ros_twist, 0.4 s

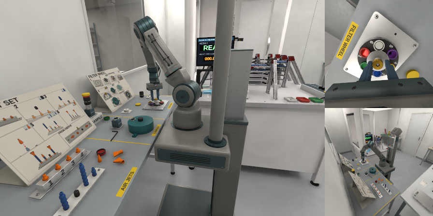R 342 -349 57, 0 -1 -100, 76 65 -1, 32. Base. Camera -36 757 420, 26 -90 -35, -96 -27 -5

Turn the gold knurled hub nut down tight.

twist: {linear: {x: -0.002, y: -0.043, z: 0.001}, angular: {x: 0.00, y: 0.00, z: 0.00}}
gripper: {position: 0.030}
cmd_vel: {linear: {x: 0.000, y: 0.000}, angular: {z: 0.005}}
